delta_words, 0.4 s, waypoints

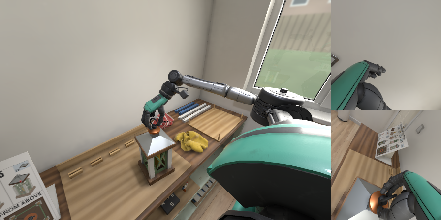R -47 349 472, -1 100 1, -92 -1 -39, 26, tips 15 26 124, 24 67 125, 6 67 126, -10 40 65, -21 39 59. L -532 11 38, 55 -2 84, 83 9 -54, 96, tips 15 12 123, 21 -106 124, 4 -106 125, -13 -107 122, -28 -104 102. Base. Head -44 30. Camera 655, 0 50 87, 100 -1 0

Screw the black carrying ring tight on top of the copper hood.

R left 2 up 1 near 1 ccw 39 open 1t500500500i500500500m500500500r500500501l500501499 L left 1 tipaway 0 B500500500 E501500
